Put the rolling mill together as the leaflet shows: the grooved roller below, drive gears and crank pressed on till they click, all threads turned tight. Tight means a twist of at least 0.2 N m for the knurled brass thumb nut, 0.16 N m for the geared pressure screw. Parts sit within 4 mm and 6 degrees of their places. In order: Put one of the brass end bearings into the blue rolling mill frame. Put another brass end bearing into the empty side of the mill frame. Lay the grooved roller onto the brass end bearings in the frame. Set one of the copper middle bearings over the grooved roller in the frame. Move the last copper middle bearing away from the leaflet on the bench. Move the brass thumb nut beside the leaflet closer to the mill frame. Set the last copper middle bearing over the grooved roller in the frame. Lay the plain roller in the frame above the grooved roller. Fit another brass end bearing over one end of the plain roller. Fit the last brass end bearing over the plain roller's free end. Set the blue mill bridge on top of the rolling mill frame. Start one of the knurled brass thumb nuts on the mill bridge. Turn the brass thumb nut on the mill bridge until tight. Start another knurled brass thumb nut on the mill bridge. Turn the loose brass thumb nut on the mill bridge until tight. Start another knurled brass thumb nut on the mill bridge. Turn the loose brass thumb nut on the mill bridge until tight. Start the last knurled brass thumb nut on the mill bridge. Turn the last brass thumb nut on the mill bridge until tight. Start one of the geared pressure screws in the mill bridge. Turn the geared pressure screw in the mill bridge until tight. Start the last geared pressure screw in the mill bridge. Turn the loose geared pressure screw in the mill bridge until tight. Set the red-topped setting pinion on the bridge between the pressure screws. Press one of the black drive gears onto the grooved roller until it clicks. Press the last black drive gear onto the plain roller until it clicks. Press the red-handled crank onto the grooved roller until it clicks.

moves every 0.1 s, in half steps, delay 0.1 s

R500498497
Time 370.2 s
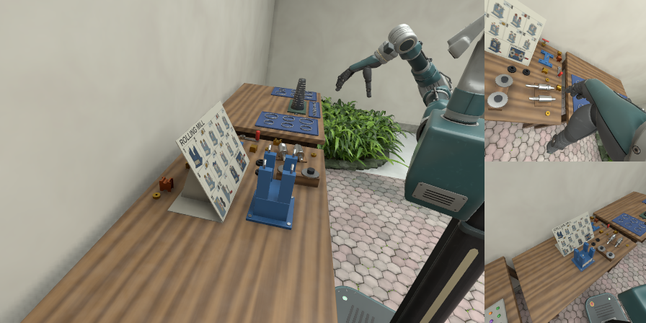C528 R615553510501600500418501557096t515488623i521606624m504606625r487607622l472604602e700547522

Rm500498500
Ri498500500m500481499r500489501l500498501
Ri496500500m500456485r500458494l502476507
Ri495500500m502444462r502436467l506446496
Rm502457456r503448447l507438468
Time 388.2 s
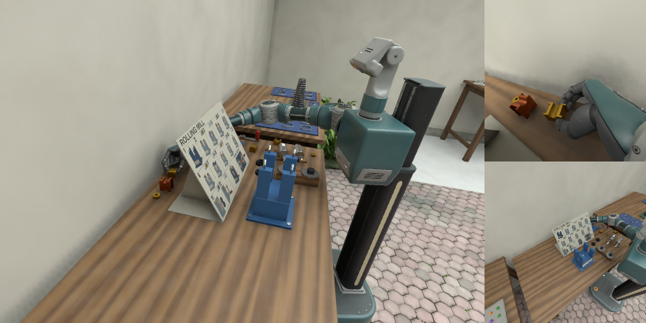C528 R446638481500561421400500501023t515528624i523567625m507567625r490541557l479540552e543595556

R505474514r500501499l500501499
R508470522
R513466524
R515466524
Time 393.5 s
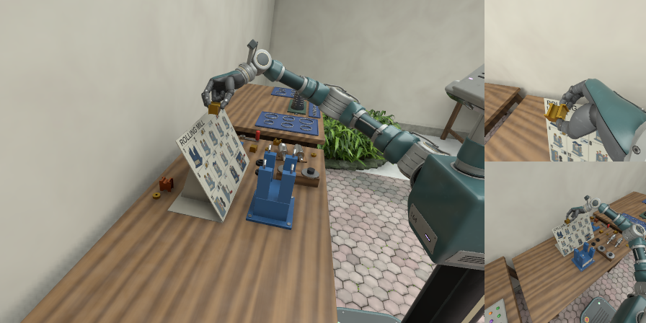C528 R491558450489561421401500514023t514528624i523567625m507567625r490543555l478542550e595561491

B477572485
Rt504523492 B478570485
B479568486
B480564486
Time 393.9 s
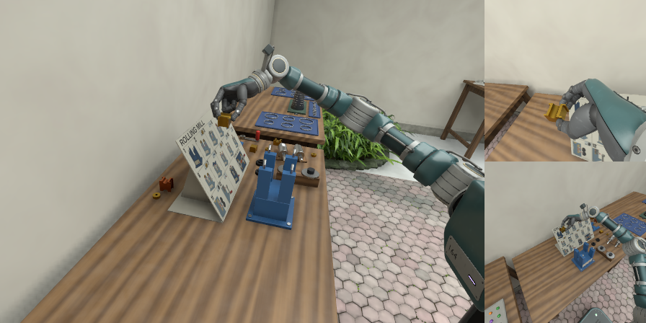C528 R500558426486561422402500518023t514528624i523567625m507567625r490543555l478542550e606561464

B481561487
B482556488
B484552489
B485547490
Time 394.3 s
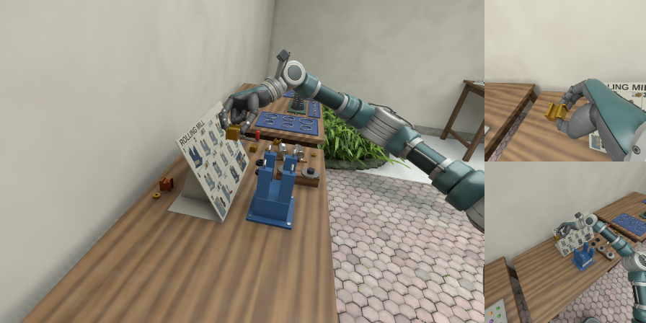C528 R506558407483561422402500521023t515528624i523567625m507567625r490543555l478542550e614561439

B487542491
B488535493
B491529494
B493523495
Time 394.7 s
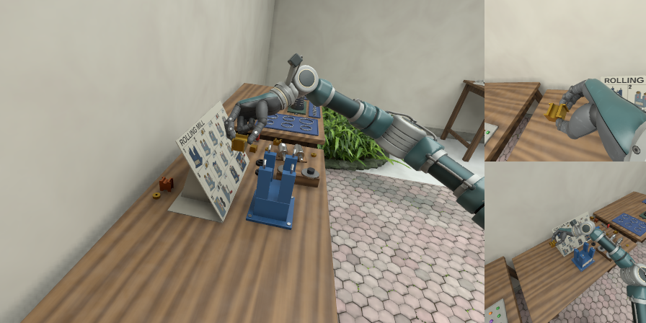C528 R510558393481561423403500524023t515528624i523567625m507567625r490543555l478542550e619561422

B495517496
B496510498
hold
hold
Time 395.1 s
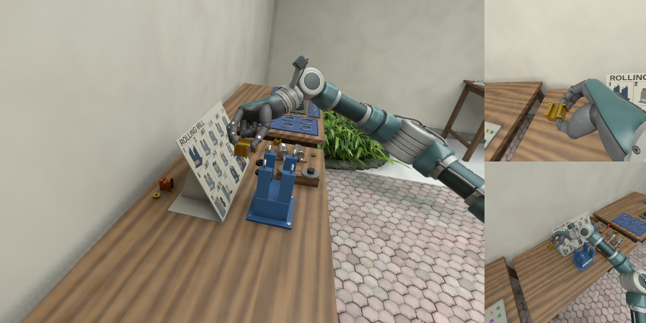C528 R512558388481561423403500525023t515528624i523567625m507567625r490543555l478542550e621561415

hold
hold
hold
hold
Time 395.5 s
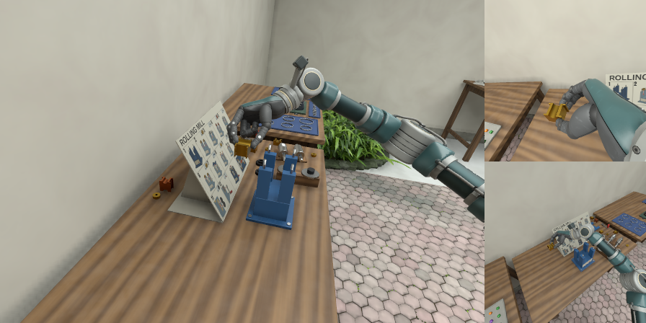C528 R512558389481561423403500525023t515528624i523567625m507567625r490543555l478542550e621561415

hold
hold
R515500514500512503500
R529504533501524504500
R550508560502540509500
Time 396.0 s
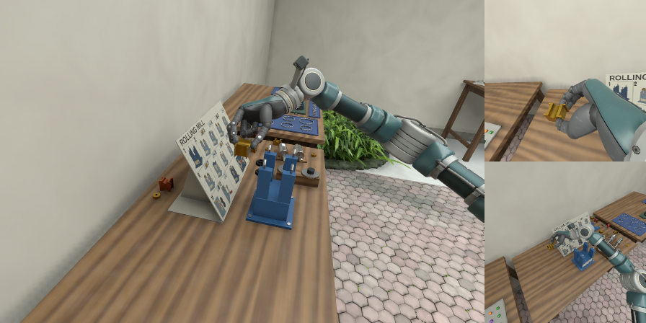C528 R512558389478561424404500527023t515528624i523567625m507567625r490543555l478542550e623561416

R560512572502550511500
R568518581501558513500
R571522584501562513500
R571528587502566511500
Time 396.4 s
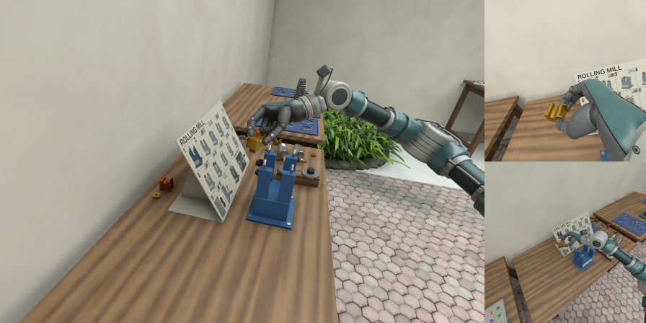C528 R522561404450559437418493557023t515528624i523567625m507567625r490543555l478542550e643565425

R569532585503566513500
R567536582503566513500
R565540584502566514500
R561546582501568513500
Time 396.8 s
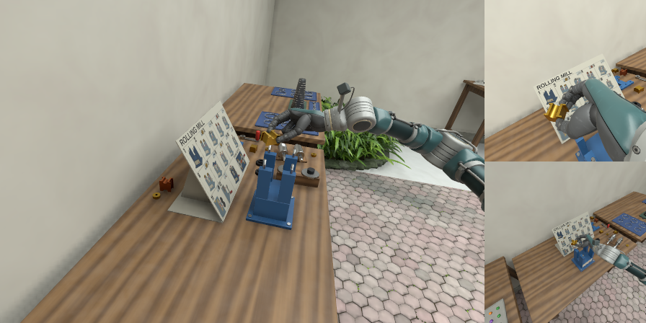C528 R536569426420553473459485590023t515528624i523567625m507567625r490543555l478542550e664574428

R558554579502568511500
R549562566502564511500
R539566554502556511500
R525562534502546509500e482500500
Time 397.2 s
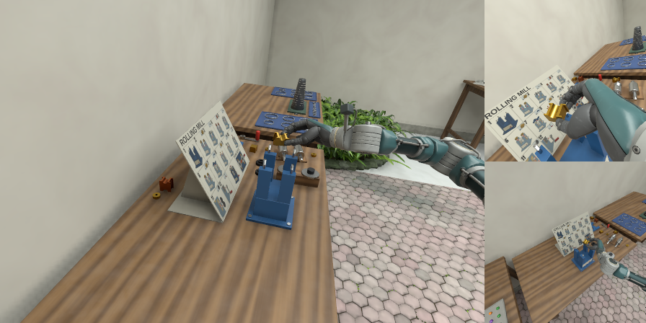C528 R546578441412546507499482598023t515528624i523567625m507567625r490543555l478542550e668577429

R513550518502534506500e473492500
R505528503503520503500
hold
hold
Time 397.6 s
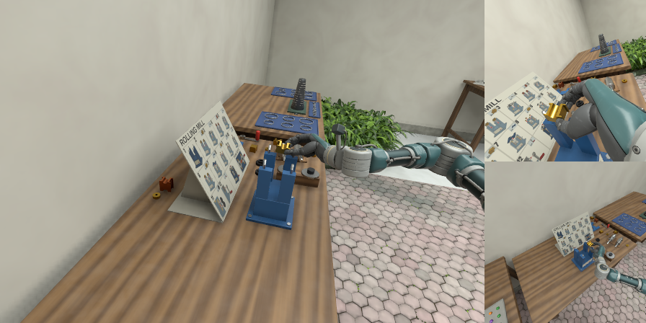C528 R550588447414541530524482595023t515528624i523567625m507567625r490543555l478542550e664577429

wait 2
R500498497
hold
R499498498
hold
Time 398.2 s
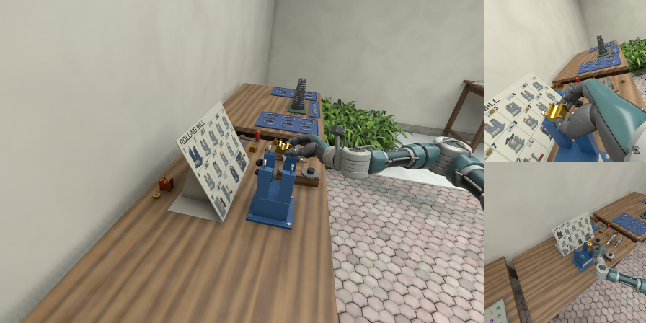C528 R550589447414542530525482595023t515528624i523567625m507567625r490543555l478542550e663577429

hold
hold
R505494493498500504500
R505492490497500505500
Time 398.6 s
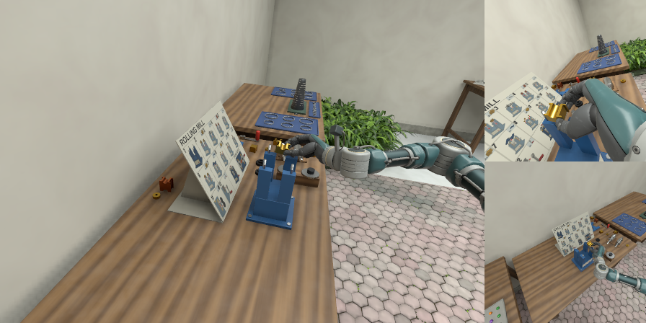C528 R549588447414541530525482595023t515528624i523567625m507567625r490543555l478542550e663577429

R503498492
R500510494
R500516497
R502512499
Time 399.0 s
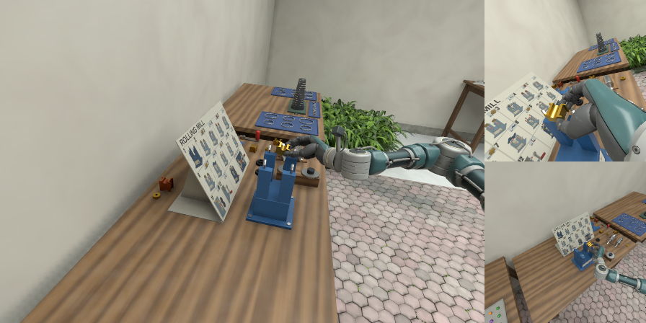C528 R549590446413540530525483595023t515528624i523567625m507567625r490543555l478542550e663577429

R504506499
R507502499498500501500
R504502502490500495500
R501502504484500490500
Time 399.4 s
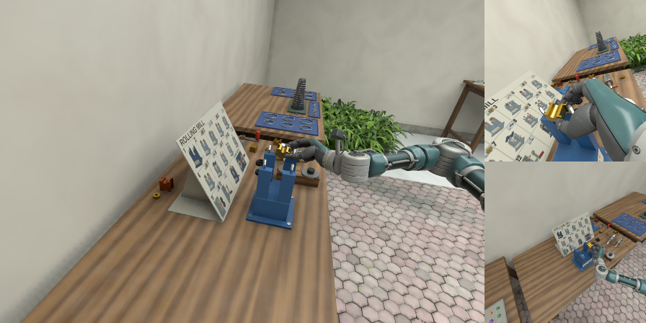C528 R550591447413540529525485596023t515528624i523567625m507567625r490543555l478542550e664577429

R501500502486500491500
R502500499
hold
R503498497
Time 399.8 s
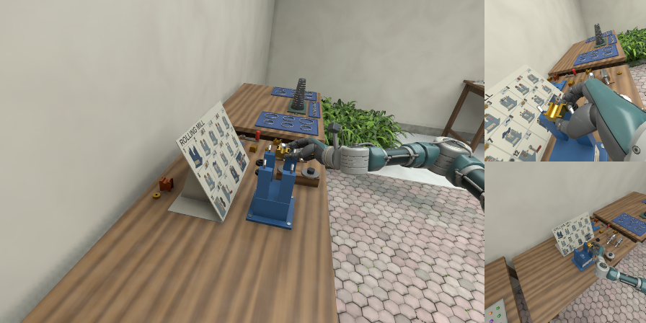C528 R550592447416547526524491597023t515528624i523567625m507567625r490543555l478542550e663577429

hold
hold
R500502500486500493500
R498508501475500487500
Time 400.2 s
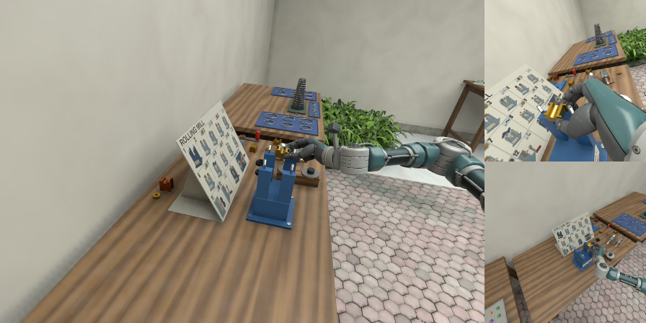C528 R550592447416548526524491597023t515528624i523567625m507567625r490543555l478542550e663577429

R498520501480500489500
R500536497492500494500
R502554496
R502564496
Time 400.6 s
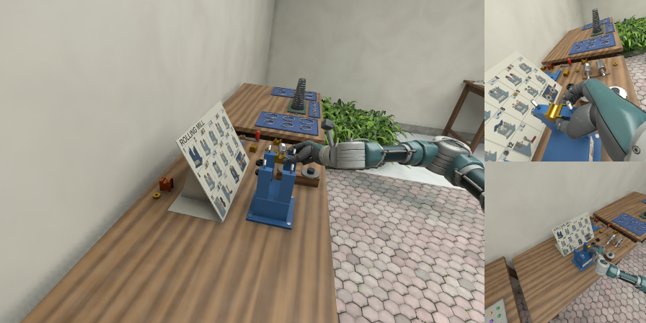C528 R549599447419556519524501597023t515528624i523567625m507567625r490543555l478542550e662576429

R502566499
R503560497
R502546496
R502532496
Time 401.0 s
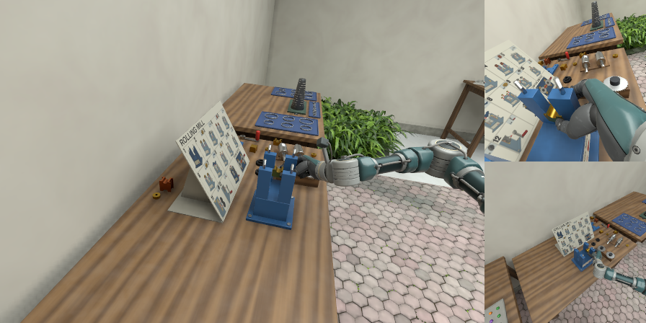C528 R549612447419556520524501597023t515528624i523567625m507567625r490543555l478542550e662579429

R503524497
R503518497
R500510497
hold
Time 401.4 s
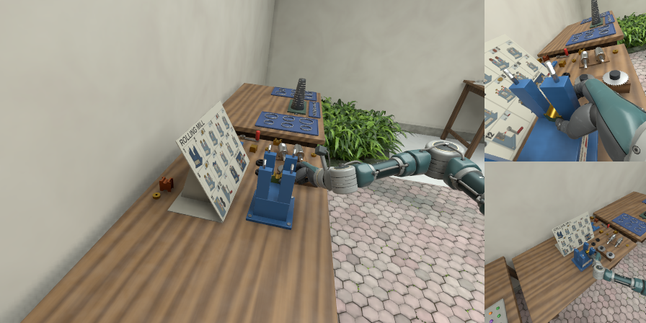C528 R549617447419556520524501597023t515528624i523567625m507567625r490543555l478542550e661580429

hold
R503500497t501511497i500494499m499494498
Rt499500500i500499500m500499500
R503498497t500499500i500501500m500501500
R505498496t500499500i499502500m500502500
R505496496t500499500i500502500m500502500
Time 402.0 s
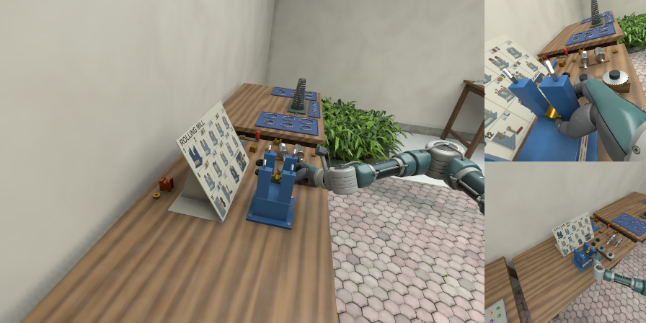C528 R549617447419556520524501597027t515526624i524569626m507568625r490543555l478542550e661580429

R506496498t500498500i500503500m500502500
R510492496t500492500i500507500m500506500r500499504l500499503
R514488495i500505500
R525482492m500504500r500498507l501498506
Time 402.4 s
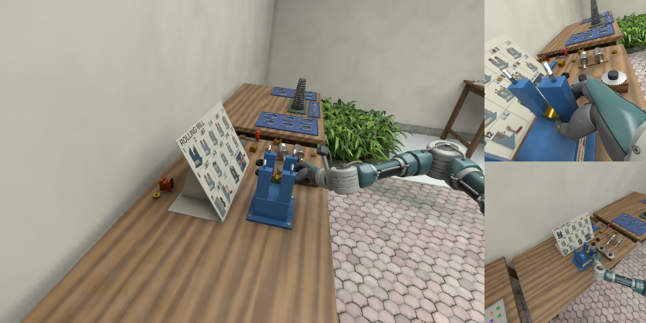C528 R551616447419556520524501597036t515522624i523574626m507573625r490542557l478541552e662580429

R533476489r500499504l500499503
R542458490r500500502
R542438490r500500502l501499503
R527414492
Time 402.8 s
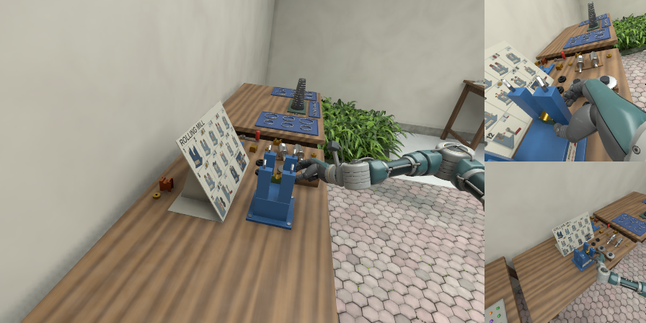C528 R557610445419556520524501597042t515518624i523575626m506575626r490541562l478540556e669580429

R512396495
R500392497r500500502l500500502
R500400497
R500420497
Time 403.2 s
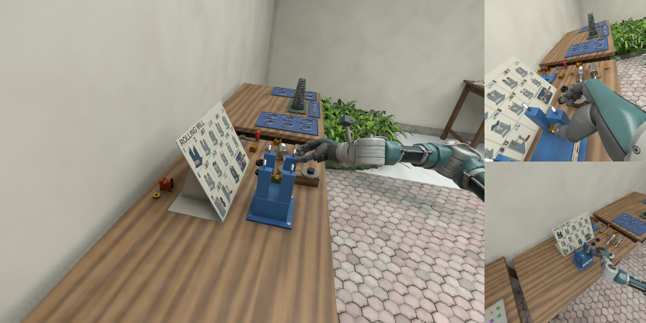C528 R560590445419556519524501597042t515518624i523575626m506575626r490541565l479539559e671579428

R502442499r500499501
R502468499e499490498
Re503492497
hold
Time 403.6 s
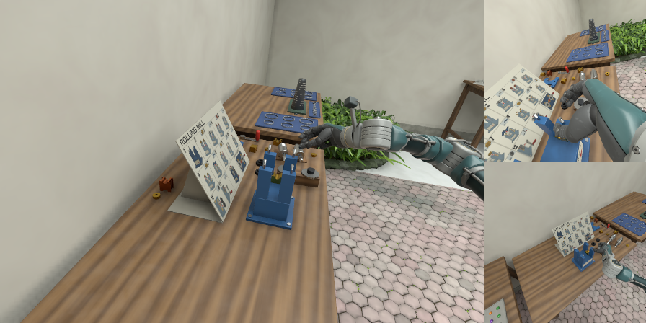C528 R560580445420556519524501597042t515518624i523575626m506575626r490540566l479539560e669577428

hold
hold
hold
B501496500
B502490500
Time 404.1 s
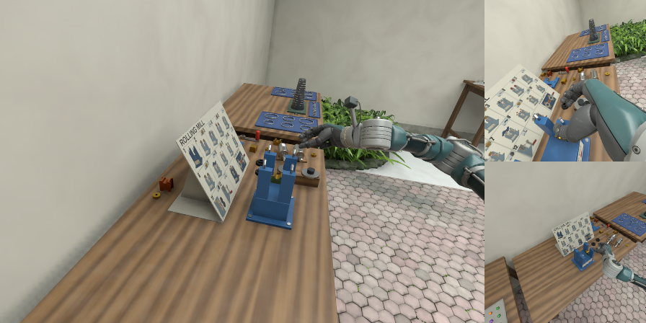C528 R560580445419556519524501597042t515518624i523575626m506575626r490540566l479539560e669576428

B504482500
B506475499
B508469499
B509463499
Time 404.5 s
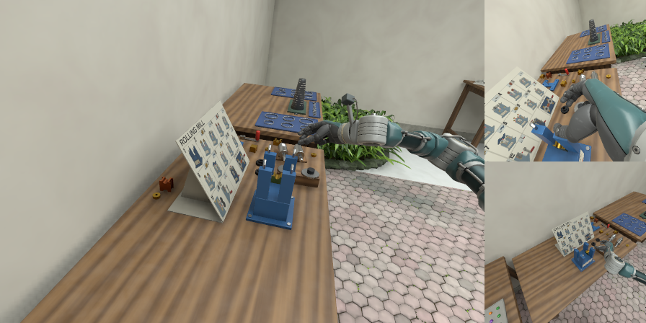C528 R560580453419556519524501597042t515518624i523575626m506575626r490540566l479539560e670576435

B510458499
B511454499
B512451498
B512448499
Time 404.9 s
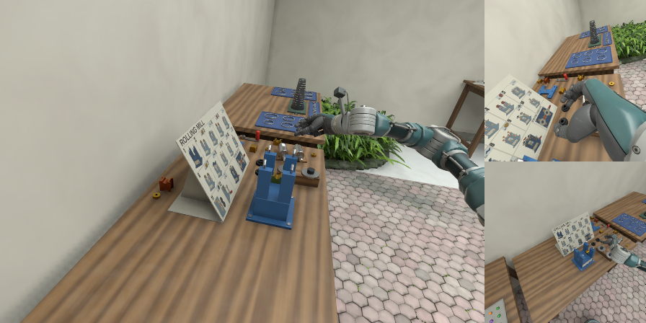C528 R560580471419556520524501597042t515518624i523575626m506575626r490540566l479539560e670576452

B512447499
B512447499
B512448498
B512450498
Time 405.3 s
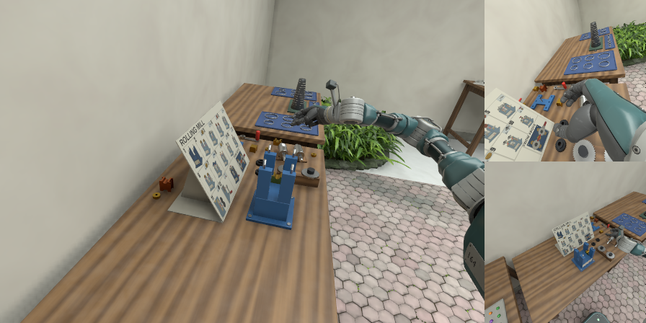C528 R561580494420556520525501597042t515518624i523575626m506575626r490540566l479539560e670576474

B511453499
B511458499
B509462499
B508468499
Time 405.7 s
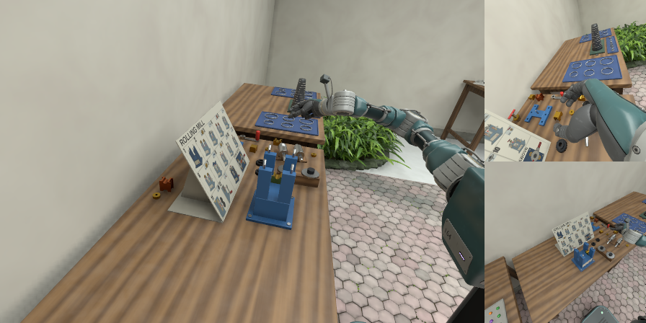C528 R561580514420556520525501597042t515518624i523575626m506575626r490540566l479539560e670576494

B506473500
B505481500
B503488500
B501495500
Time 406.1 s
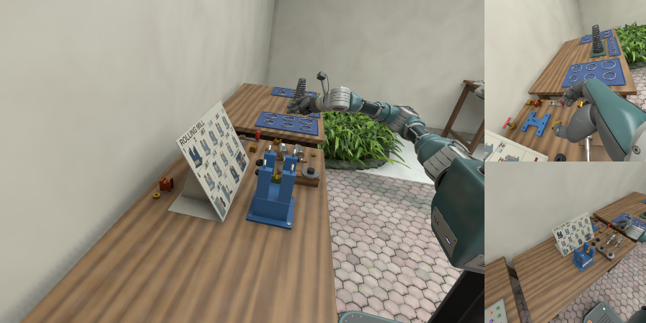C528 R561581524420556520525501597042t515518624i523575626m506575626r490540566l479539560e670576506

hold
hold
hold
hold
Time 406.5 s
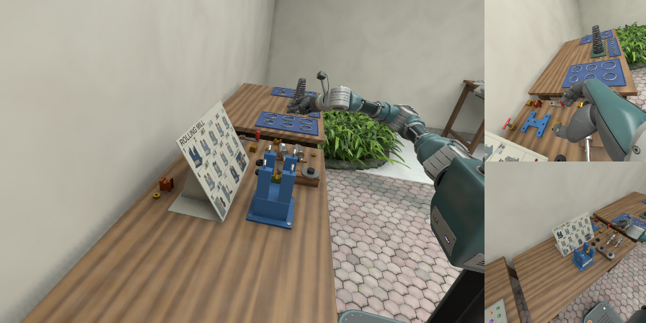C528 R561580524420556520525501597042t515518624i523575626m506575626r490540566l479539560e670576507

R506512513
R511526528
R518546545500502497500
R520558557
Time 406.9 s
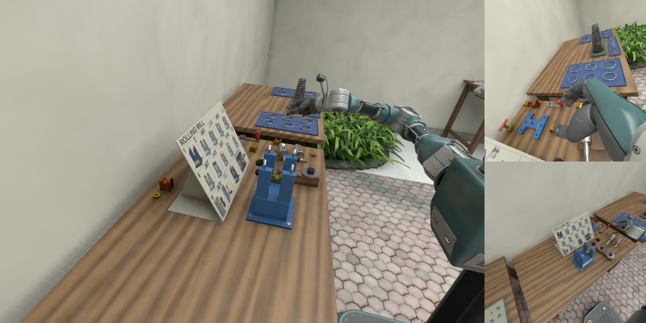C528 R562584528420556520525501597042t515518624i523575626m506575626r490540566l479539560e672578507

R522570568500500497500
R525576574500500497500
R526580575499502496500
R528580574
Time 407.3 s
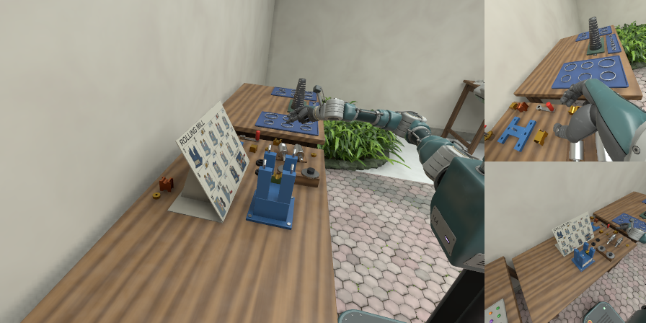C528 R567601545422559521526500597042t515518624i523575626m506575626r490540566l479539560e680582506

R526582573500502497500
R525584571500502497500
R521580564500502497500
R519572552500502497500
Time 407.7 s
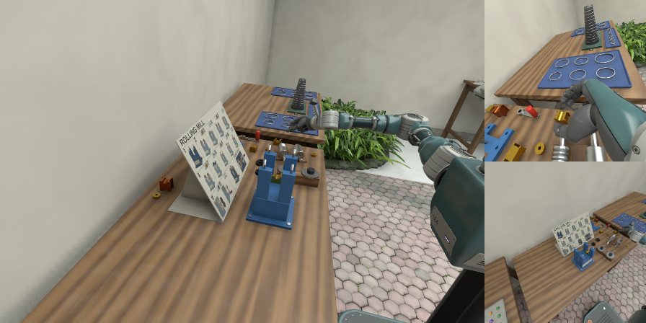C528 R571616558423560521527500596042t515518624i523575626m506575626r490540566l479539560e682583505

R515560535
R510544521500502497500
R504524507
hold
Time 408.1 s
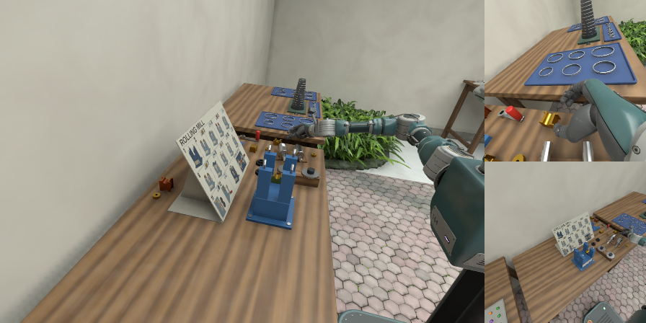C528 R574628566424561522528500596042t515518624i523575626m506575626r490540566l479539560e680583506

R500498497
hold
R502498499
hold
R494506500
R480518499
R470530499
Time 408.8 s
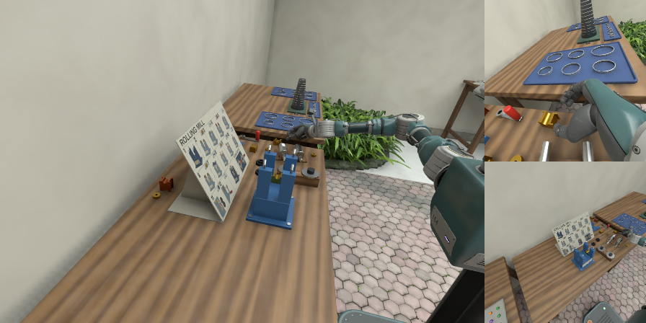C528 R573629566424561522528500596042t515518624i523575626m507575626r490540566l479539560e679583506

R469534501498498501500
R476530503
R481526503500500500500
R487518501e471496504
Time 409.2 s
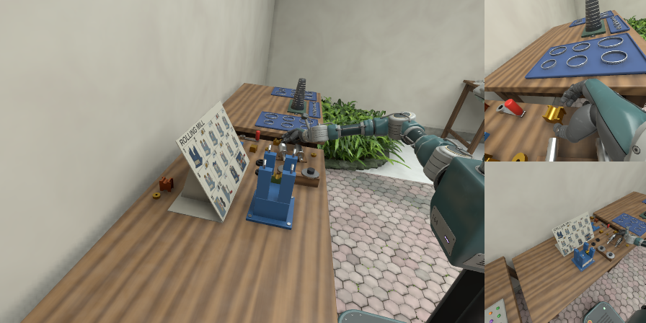C528 R567635567424561521527501596042t515518624i523575626m506575626r490540566l479539560e672583507

Re484496503
hold
hold
hold
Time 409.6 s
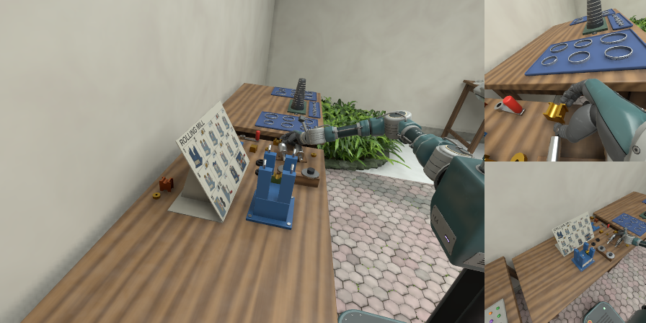C528 R565638567424561522528500596041t515519624i523575626m506575626r490540566l479539560e668582507

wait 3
R502496496
Rt500498501
hold
hold
Rt500506500i500494500m500494500
Rt500512500i500488500m500488500
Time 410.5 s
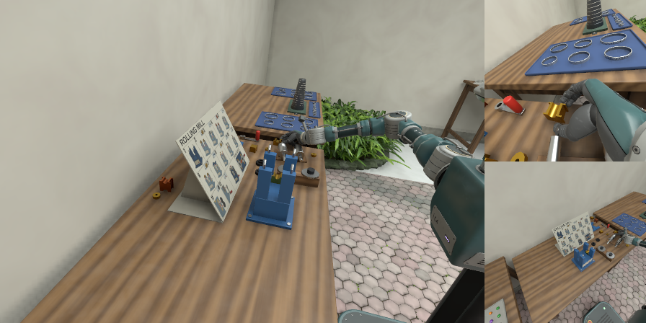C528 R565638567424561522528500596041t515518625i523575626m506575626r490540566l479539560e669582507

Rt500513499i500488500m500487500
Rt500507498i500497499m500498499r500500499l500500499
Rt501514495i499496498m499497497r500500498l500500498
Rt502524491i499492496m499493495r500500497l501500497
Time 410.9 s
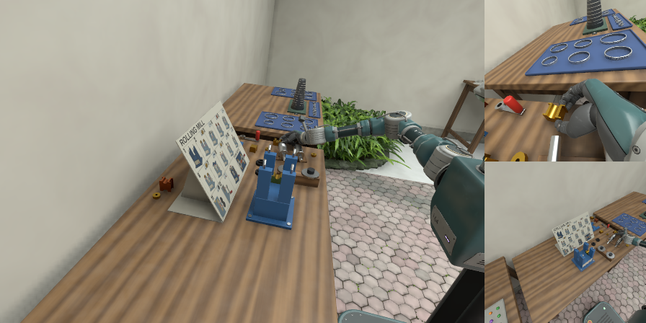C528 R565638567424561522528500596025t515527624i524568625m506568625r490540565l479539559e669582507

R502492499t503523492i499489497m499490496r500500497
R502484499t503522493i499487497m500488496r500500497l501501497
R502470499r500500497
R500458497i498487496r500500497l500500498
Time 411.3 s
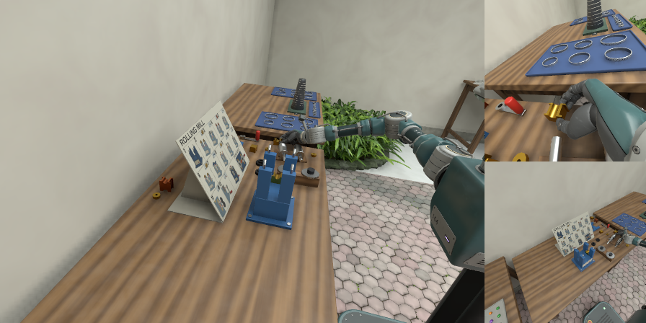C528 R565636567424562521528500596023t514529624i524568625m506568625r490540562l479539556e669582507

R500444497r500500497l500500498
R500430497
R503416497t504523492r500501497l500501498
R503402497501500502500
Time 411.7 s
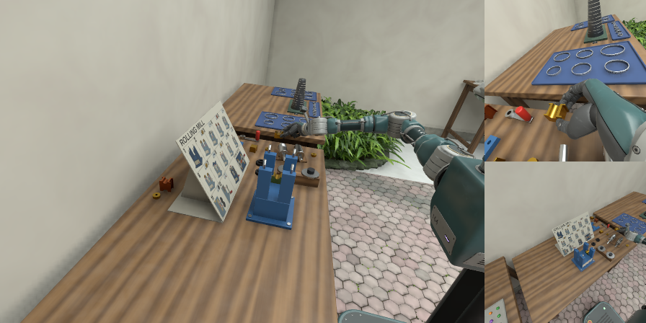C528 R565625567424562521528500596023t514528624i523567625m507567625r491540559l479540553e672581507

R500398497
R502404499r499501499l500501499
R502420499
R502438499
